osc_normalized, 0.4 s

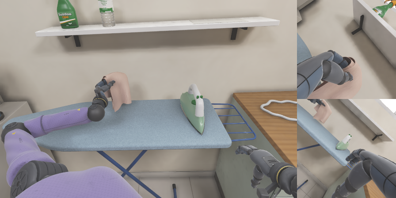R 612 -74 929, 24 30 -92, 59 71 38, 83, tips 17 -11 104, 26 92 106, 7 92 106. L 535 563 1063, 98 11 18, 10 -99 6, 0, tips 17 -32 107, 26 -47 108, 7 -47 108. Camera 143 -130 1420, 58 63 -51, 72 -70 -5

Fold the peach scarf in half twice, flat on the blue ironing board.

[0.000, 0.000, 0.000, 0.000, 0.000, 0.000, -1.00, 0.000, 0.000, 0.000, 0.000, 0.000, 0.000, 0.000, 0.000, 0.000, 0.026, -0.220, -0.160, 0.000, 0.000, 0.000, 1.00, 0.000, 0.000, 0.000, 0.000, 0.000, 0.000, 0.000, 0.000, 0.000]
